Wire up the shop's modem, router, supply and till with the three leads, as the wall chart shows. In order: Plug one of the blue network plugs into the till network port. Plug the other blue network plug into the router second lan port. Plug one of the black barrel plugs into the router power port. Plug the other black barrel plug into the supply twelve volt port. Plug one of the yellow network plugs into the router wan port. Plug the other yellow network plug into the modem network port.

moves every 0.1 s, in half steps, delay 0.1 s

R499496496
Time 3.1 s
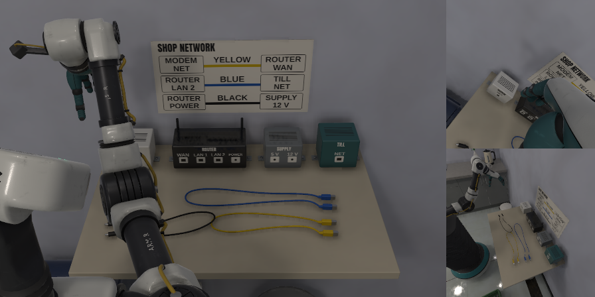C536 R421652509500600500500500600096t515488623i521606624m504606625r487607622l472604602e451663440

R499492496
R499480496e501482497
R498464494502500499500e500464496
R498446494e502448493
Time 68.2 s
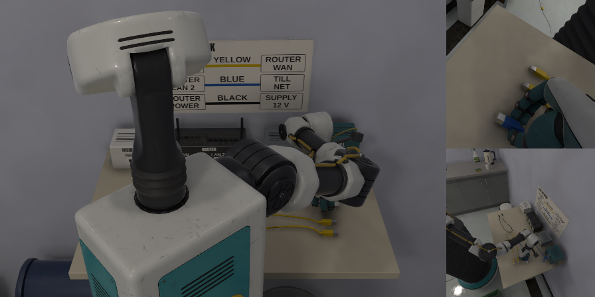C536 R566744523516596522491524403013t515532624i523560625m506559624r490540566l479539559e558672461

R500506504t500503499
R499508503502502499500t500503500m501502502
Ri500499500m500501501
R498506501502500499500t500507498i500497499m500499500r500500498l500500498
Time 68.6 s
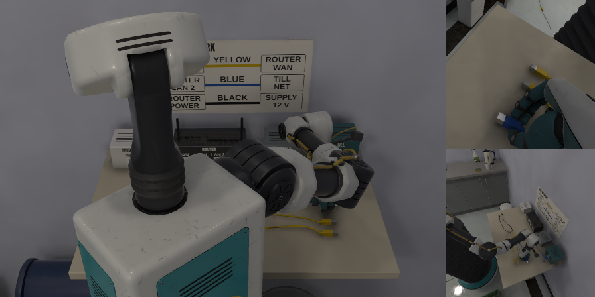C536 R566744523516596522491524403012t515532625i524560625m506559624r490540566l479539559e557672461

Rt501509497i499496499m500498499r500500497l501500497
Rt500506498i500497499m500499500r500500497
R498506501m500499500r500500497l501500498
Rt501513496i499494498m500496499r500500497l500500498
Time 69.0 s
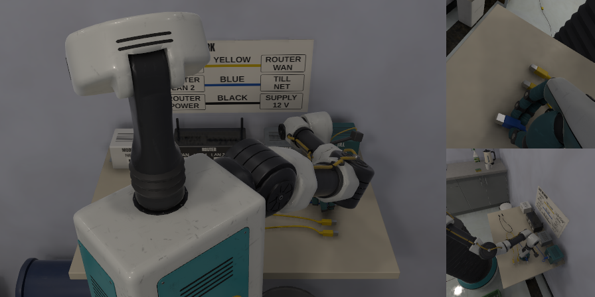C536 R566744524516596522491524403010t515534624i524559625m506558624r490540563l479539557e557672461

Rt503522492i498490497m500492497l500500498
Rt503524490i498489496m499491496r500500497l500500498
Rl500501498
Rr500501497l500501498
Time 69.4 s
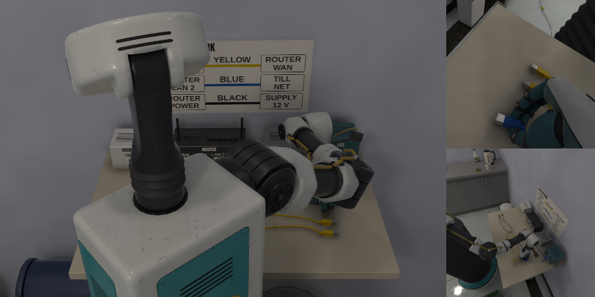C536 R566744524516596523491524403007t515535624i524558624m506557623r490540559l479540554e557672461

Rl500501498
Rt503523491
Rr499501499l500501499
hold
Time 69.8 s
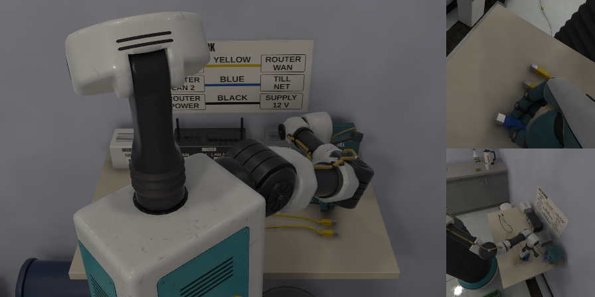C536 R566744524516596523491524403007t515535624i524558624m505557623r490541557l478541552e557672461

R497502499
R497496499r500501499
R497490499
R497480499
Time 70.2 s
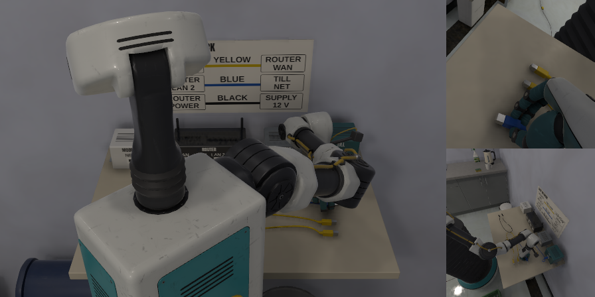C536 R566744524516596523491524403007t515536624i524559625m505557623r490542556l478542551e558672461

R497470499t502518493i498491497m500493497r500501499l500500499
R497464497t502516494i498492498m500494498
R499466496
R499478496
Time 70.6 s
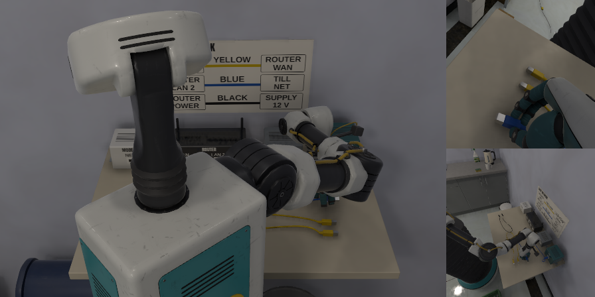C536 R566738524516596523491525403008t515536623i523559625m505557624r490543555l478542550e562667461

hold
hold
hold
B505503498
B515509493
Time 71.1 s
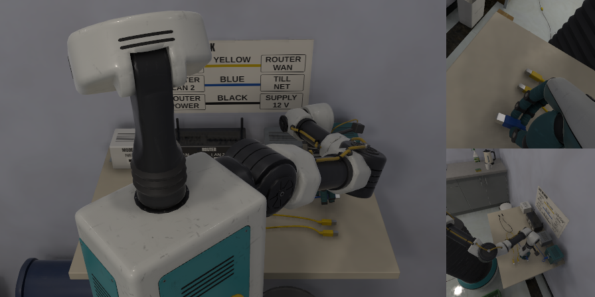C536 R566738524516596523491525403008t515536623i523559625m505558624r490543555l478542550e562666461

B526516488
B536521484
B542524481
B544526480
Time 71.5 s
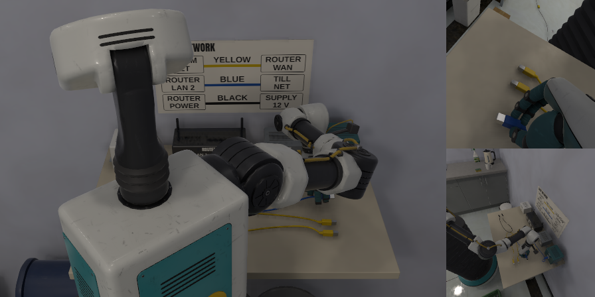C536 R559738525517596523488525404008t515536623i523559625m505558624r490543555l478542550e551666463

B541524482
B534520485
B522513490
hold
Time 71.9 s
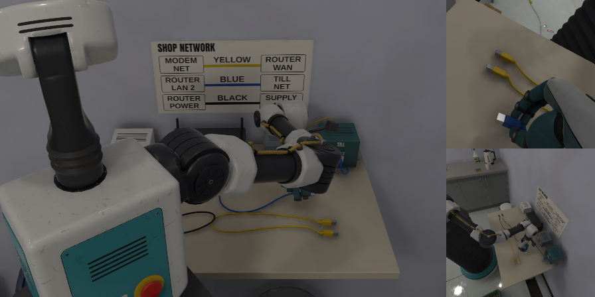C536 R548738528519596521483524404008t515536623i523559625m505558624r490543555l478542550e539666465

hold
hold
hold
hold
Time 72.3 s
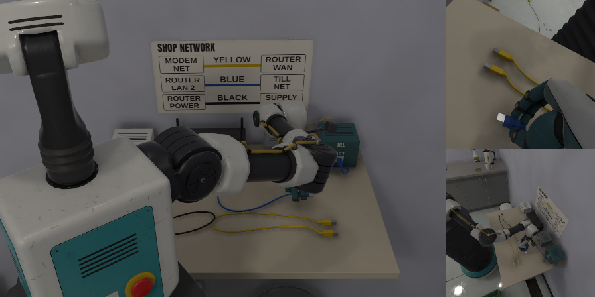C536 R549738527518596521483525405008t515536623i523559625m505558624r490543555l478542550e539666465

hold
hold
hold
hold
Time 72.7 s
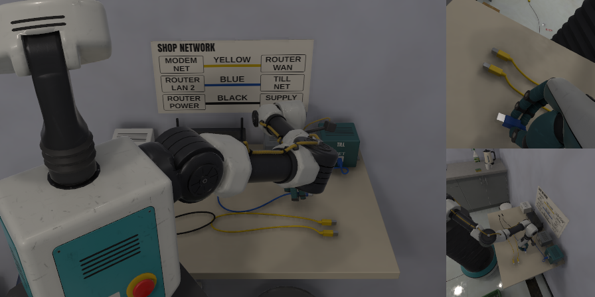C536 R548738528518596521483525405008t515536623i523559625m505558624r490543555l478542550e539666465

R495496498502506499500
R487494501503516497500
R480492504506526493500
R475490508508534493500
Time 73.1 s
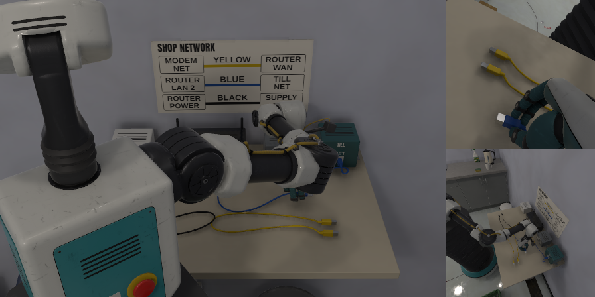C536 R547738528521595521476526406008t515536623i523559625m505558624r490543555l478542550e539666466

R469490510510544492500
R462490513512552491500
R458490514513558489500
R456490515515562488500
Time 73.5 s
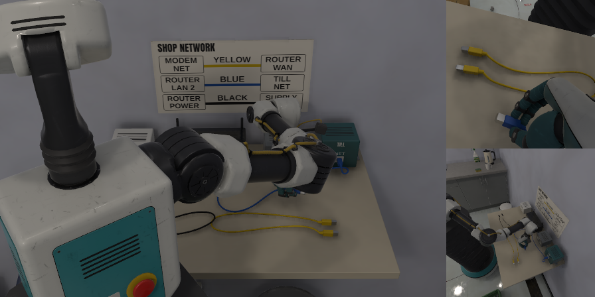C536 R541736531534592519450535420008t515536623i523559625m505558624r490543555l478542550e538667466

R455490517515564490500
R455490516515566490500
R457490517515566490500
R459492516516566492500
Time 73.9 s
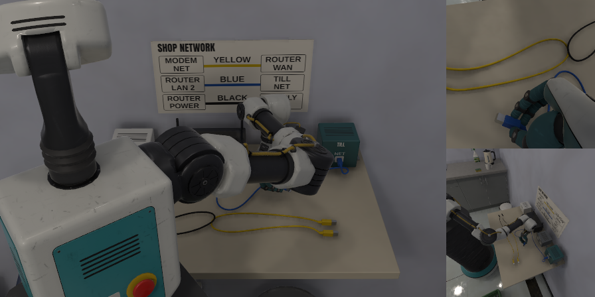C536 R533735534548587510425546453008t515536623i523559625m505558624r490543555l478542550e537668467

R458492514517566493500
R458492514519566493500
R460492513519566493500
R462494513517566495500
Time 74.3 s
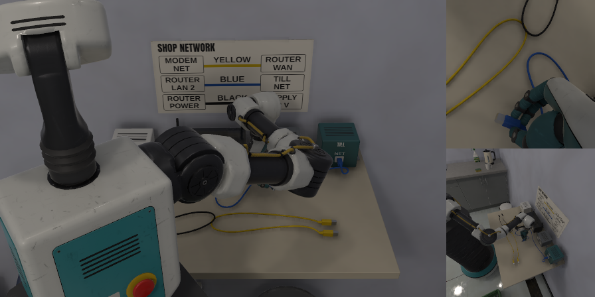C536 R525734537554584496416554498008t515536623i523559625m505558624r490543555l478542550e536669466

R465494509517566495500
R465492509520566496500
R467492509521566498500
R467492509521564498500t502519493i499489496m500492496
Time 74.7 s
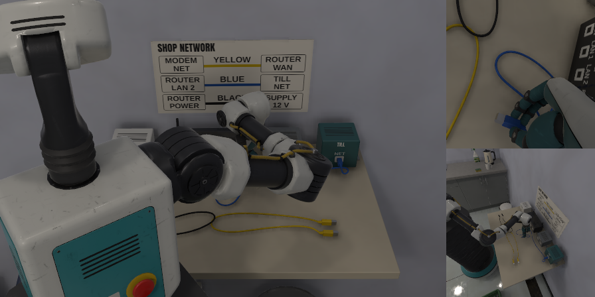C536 R517733539550585481429552547008t515536623i523559625m505558624r490543555l478542550e537671464

R471494507522564500500t503521492i499488496m500491496
R470494505524564501500t502519493i498490496m500492496
R474494504524564501500t503521492i498489496m500491496
R475496501525564503500t503524490i497488495m500490495
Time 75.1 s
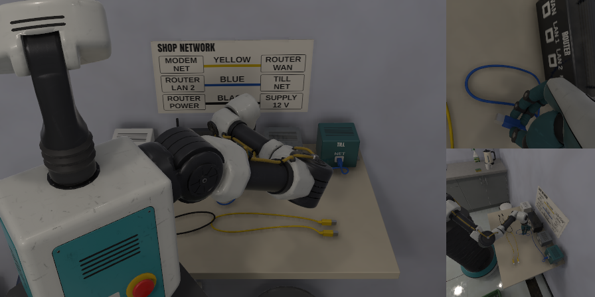C536 R512732540541588475454543577007t515536624i524559625m506557624r490543555l478542550e536674461

R477496501526562505500
R478496498526562507500
R477496496528562506500
R479496495528562506500
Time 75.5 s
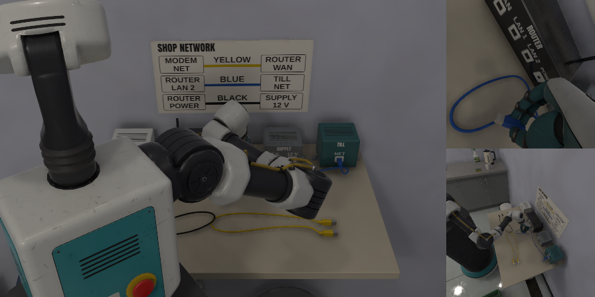C536 R507732541526594476492526596007t515536624i523559625m507557624r490543555l478542550e535679457

R481498495529562508500
R483498494531562509500
R483500494531560509500
R483500494532558511500
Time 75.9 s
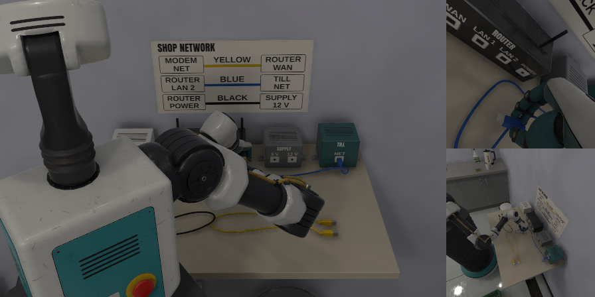C536 R503732540512599489533507594007t515536624i523559625m507557624r490543555l478542550e529688451

R484502493534558510500
R484502493534558510500
R485504495534558510500t503521492i499489496m499491496
R484502498534556510500t503523491i499487496m499490496
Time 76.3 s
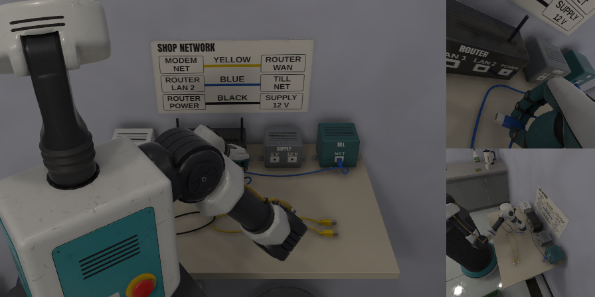C536 R500733540503600509568491573007t515536624i523559625m507557624r490543555l478542550e518698446

R485506500536556510500t503521492i499489496m499491496
R484506502537556511500t502519493m499491497
R483508505537556511500t502518494i498490497m499492497
R481508507538556509500t502517494i498491497
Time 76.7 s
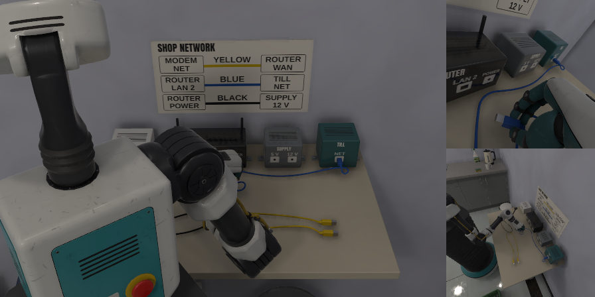C536 R497734541504594533591483537007t515535624i524558625m506557625r490543555l478542550e504705443

R482508509535552508500t502518494
R482508509533548507500
R487506510528540506500
R488506507524532506500
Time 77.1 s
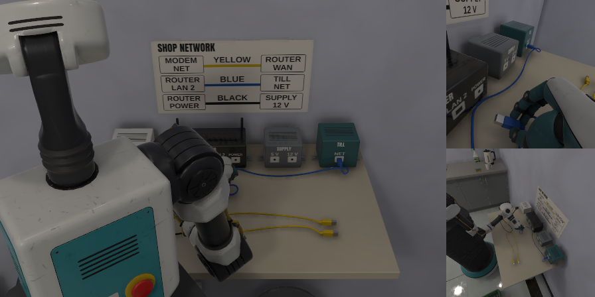C536 R494736544514585551599484498008t514535624i524558625m506557625r490543555l478542550e491707446

R491502506517524504500
R493502503510518503500
hold
R499498498502502499500
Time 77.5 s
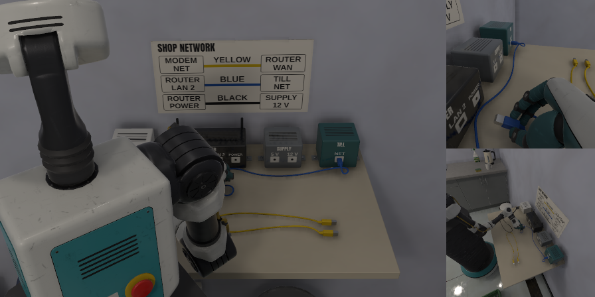C536 R493737545521579557597488481008t514535624i524558625m506557625r490543555l478542550e486706449

R499496498
hold
hold
hold
R497496503494502502500
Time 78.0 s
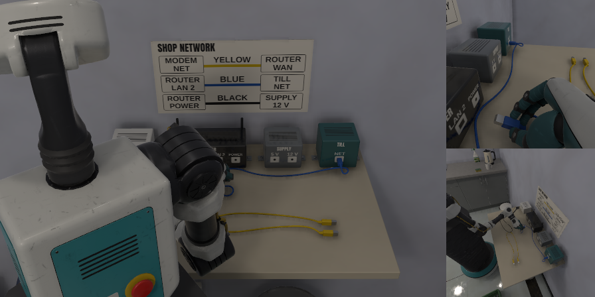C536 R493737545521579558597488481008t514535624i524558625m506557625r490543555l478542550e486706448

R497496510488502503500
R497496519479504502500
R497496520473504502500
R496496527468506502500t503520493i498490496m499491496
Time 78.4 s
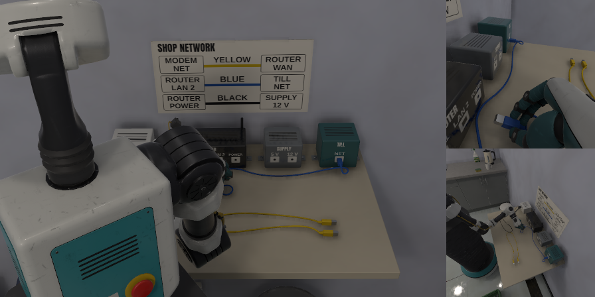C536 R492737549521587544597486480007t514535624i524558625m506557625r490543555l478542550e483703455

R496496527467506502500t502518494i498490497m499492497
R494496528467506504500
R494496524469504503500
R497496519477504502500
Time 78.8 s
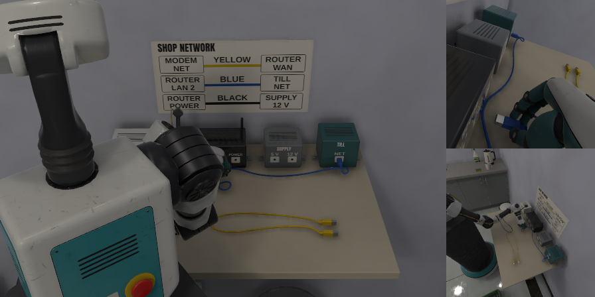C536 R491738554521595522597484480007t514535624i524558626m506557625r490543555l478542550e476695468

R498494511484502502500t503519493m500491496
R500494504492502501500
hold
hold
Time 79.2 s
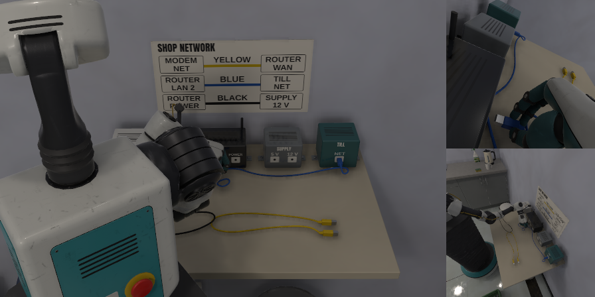C536 R491738555520596517596483480007t514535624i524558626m506557625r490543555l478542550e473691473

hold
R500496504500498500500
R501496513
R501494514501498502500
R501494514
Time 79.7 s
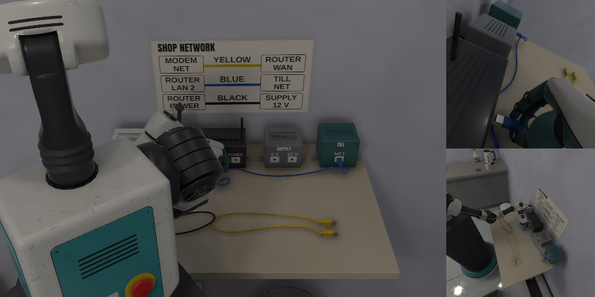C536 R491738557520597517597484481007t514535624i524558626m506557625r490543555l478542550e472690475

R500494511
R499494509
R498496507
R498496507
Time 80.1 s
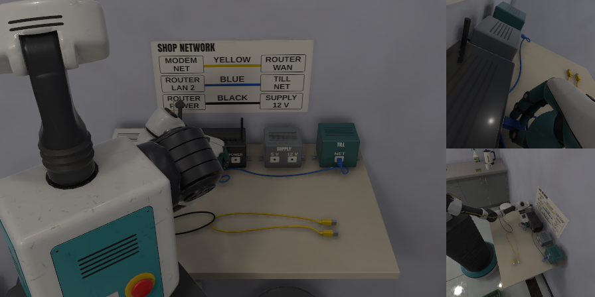C536 R491738560519597517597484481007t514535624i524558626m506557625r490543555l478542550e471687477

hold
Rt503522492i498489496m499490496
Rt503524491i497488495m499489495
Rt504527489i497486495m500488494
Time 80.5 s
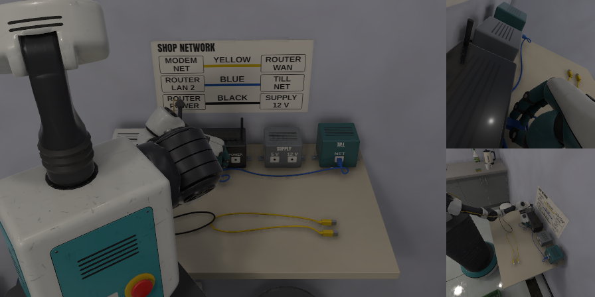C536 R491738560519597517597484481007t514535624i524558626m505557625r490543555l478542550e471686478

Rm500488494
R498496501
R498496505i497486494
R495496508
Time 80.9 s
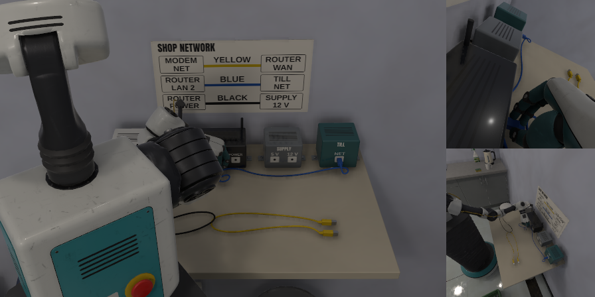C536 R491738561519597517597484481007t514536624i524558626m506557625r490543555l478542550e470686478

R495496510
R494494513
R493494516
R494496517
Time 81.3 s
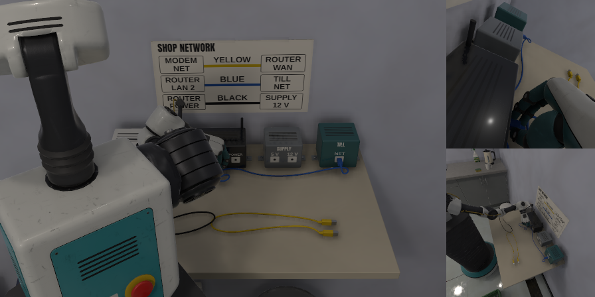C536 R491738562520597516597484480007t513536624i524558626m506557625r490543555l478542550e469684480

R492496518
R493496516
R491496516
R491496516
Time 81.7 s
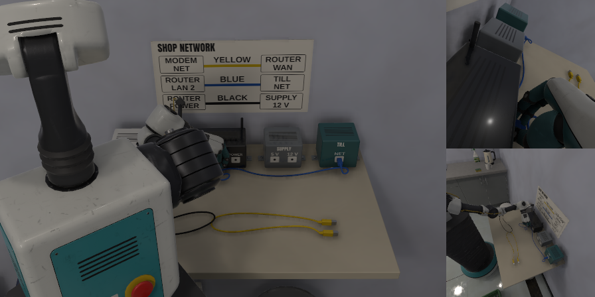C536 R491738563520597516597483480007t513537624i524558626m506558626r490543555l478542550e467681482

R491496516
hold
hold
R494496507
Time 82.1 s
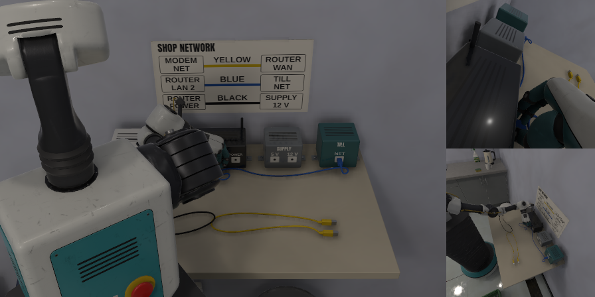C536 R491738563520597516597483480007t512537624i524559626m506558626r490543555l478542550e467680483

R496496500
R497496493
R499496487
R497496488
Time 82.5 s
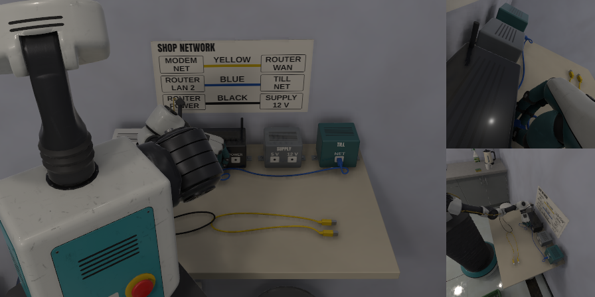C536 R491738562519597517597484481007t514537624i525559626m506558625r490543555l478542550e470685479

hold
hold
hold
Rt503523490i497487495m499489494r500500501l500500501
R500496494t502510496i498496498m500498498r500499502
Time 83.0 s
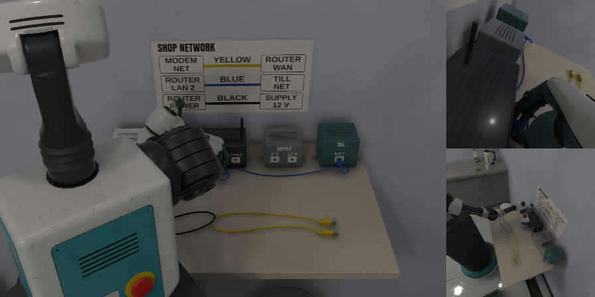C536 R491738562519597518597484481007t515536624i525559626m506557625r490543556l478542551e470686479

Rt500495499i500506499m500507499r500498506l501498504
R500492494t500489500i500509499m500511500r500498509l501498505
R500482489t500488501i500509500m500511501
R499474487t500492501m500505501r500499505l500500502
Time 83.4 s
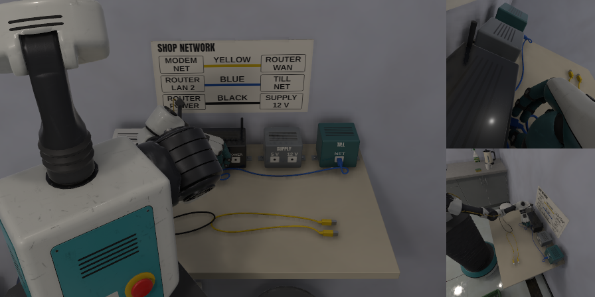C536 R491736561519597517597484481025t515527624i524567625m506568625r490541564l478539556e471686478

R501464480t500498500i499502500r500500502l500500502
R500458472r500500501
R500456466i500499500
R497462465l501500502
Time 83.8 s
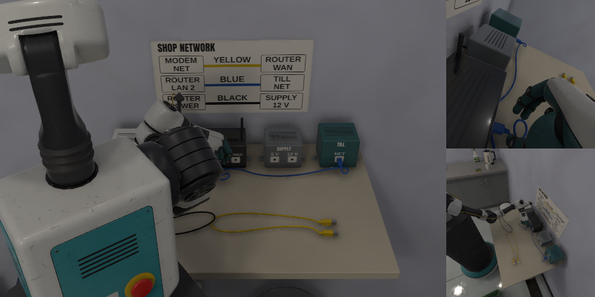C536 R491728556519597518597484481029t515525624i524569625m506569625r490540566l478539558e475691474

R499474475
hold
hold
hold
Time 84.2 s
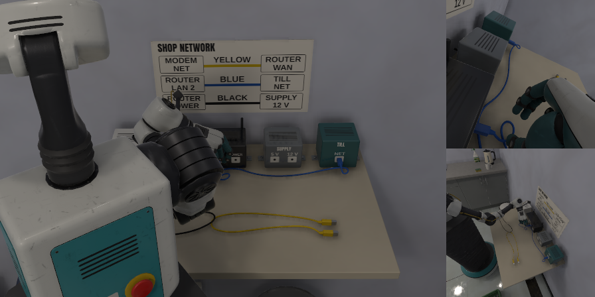C536 R491726554519597517597484481028t515525624i524568625m506569625r490540566l479539559e476692472

hold
Rt500499501i500502501m500499499
Rt500491502i499511502m499491494
Rt500478502i497524502m499478477
Rt500469499i495530499m499478462
